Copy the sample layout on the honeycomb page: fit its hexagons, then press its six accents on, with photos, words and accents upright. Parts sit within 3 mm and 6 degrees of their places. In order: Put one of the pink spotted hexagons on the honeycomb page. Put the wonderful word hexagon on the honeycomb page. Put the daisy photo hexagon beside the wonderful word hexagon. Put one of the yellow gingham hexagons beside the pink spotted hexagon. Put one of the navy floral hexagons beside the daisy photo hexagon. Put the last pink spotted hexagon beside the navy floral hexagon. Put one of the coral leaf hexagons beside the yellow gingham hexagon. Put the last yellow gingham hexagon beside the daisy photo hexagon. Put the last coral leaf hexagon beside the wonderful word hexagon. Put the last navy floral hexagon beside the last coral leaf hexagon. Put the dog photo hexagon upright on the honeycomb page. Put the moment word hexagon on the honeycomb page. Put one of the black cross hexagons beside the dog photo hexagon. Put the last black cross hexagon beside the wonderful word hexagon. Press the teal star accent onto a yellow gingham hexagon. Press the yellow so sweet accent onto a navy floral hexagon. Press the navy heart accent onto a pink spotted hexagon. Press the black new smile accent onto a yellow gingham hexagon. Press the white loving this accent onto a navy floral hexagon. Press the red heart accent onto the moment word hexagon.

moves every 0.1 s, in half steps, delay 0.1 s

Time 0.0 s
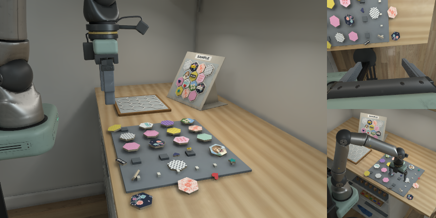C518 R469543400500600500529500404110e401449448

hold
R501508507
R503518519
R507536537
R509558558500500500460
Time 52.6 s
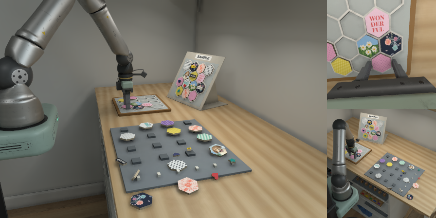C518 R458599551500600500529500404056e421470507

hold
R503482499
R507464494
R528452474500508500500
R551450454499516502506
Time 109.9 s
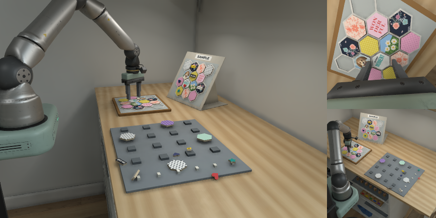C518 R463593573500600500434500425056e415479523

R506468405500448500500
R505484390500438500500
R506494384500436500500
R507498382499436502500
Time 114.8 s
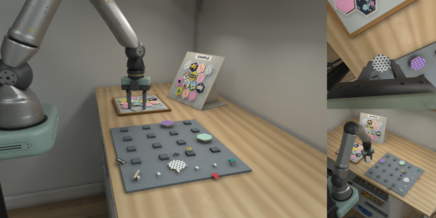C518 R475587515500600499599500489049e428460477

R511502623503504499500
R513500624503504499500
R513500624500504500500
R513500624500506500500
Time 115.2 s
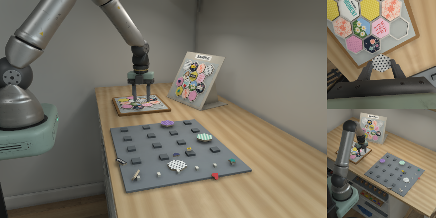C518 R477587539500600500599500487049e432466488

R513500624501506498500
R514500622501504498500
R514500622500504500500
R513504624502504501500
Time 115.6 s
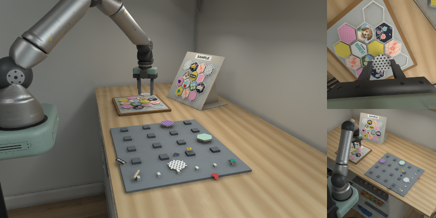C518 R480587570500600499598500482049e436480508

R512510619503504499500
R511522601501506498500
R507532578501506498500
R505534545
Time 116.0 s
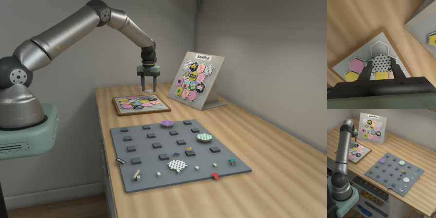C518 R482590591500600499598500479049e438494520

R503530519502502501500
R501518503
R500506500
hold
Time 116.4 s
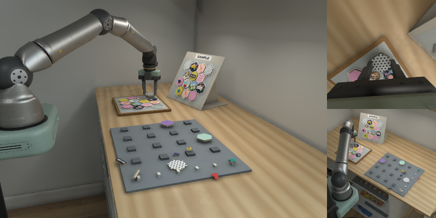C518 R483596595500600500597500477049e438502524

hold
R500506500
R500512500
R500514500
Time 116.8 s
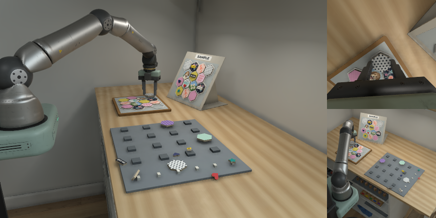C518 R483596595500600500597500477049e439502524

R498510499
R498508499
hold
hold
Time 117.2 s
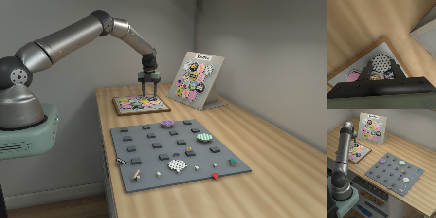C518 R482599595500600500597500477049e439503525

R502502501500500500510
R502502501500500500507
hold
hold
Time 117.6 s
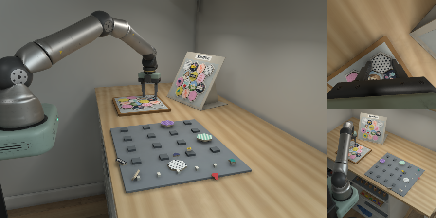C518 R483599595500600500597500477056e439504525

hold
hold
R499482497
R501464492
R506452464500496500500
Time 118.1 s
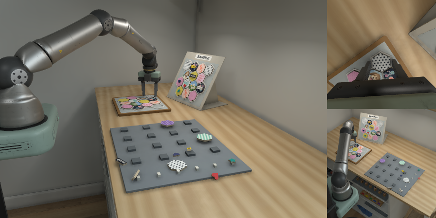C518 R482596595500600500597500477056e439503525

R511450431500494500506
R515462403500492500500
R519482389500490500500
R519496383500490500500
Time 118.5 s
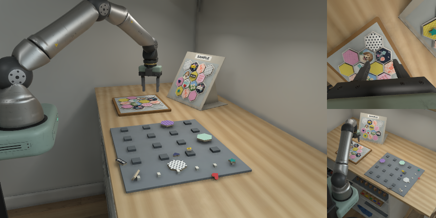C518 R485587578500600500598500483062e439489514

R519498383500490500500
R519500383497490501500
R520500381497490501500
R519500383500490500500
